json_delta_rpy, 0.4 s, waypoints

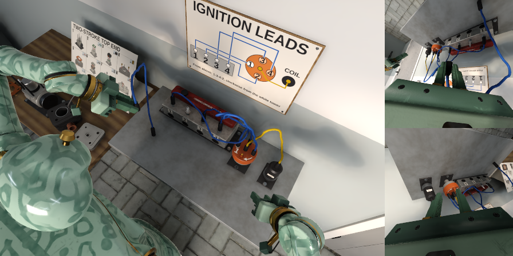R 432 -338 210, 42 48 -77, -41 86 31, 34. L 409 113 361, 47 -48 -75, 72 70 0, 15. Base. Camera 166 -280 948, 41 30 -86, 57 -82 -1

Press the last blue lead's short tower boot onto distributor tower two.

{"right": {"position": {"x": 0.2, "y": 0.0, "z": -0.1}, "rotation": {"roll": 0.0, "pitch": -0.1, "yaw": 0.0}}, "left": {"position": {"x": 0.0, "y": 0.0, "z": -0.2}, "rotation": {"roll": 0.0, "pitch": -0.1, "yaw": 0.0}, "grip": 0.00}, "base": {"forward": 0.0, "left": 0.1, "turn_left": 0.0}}
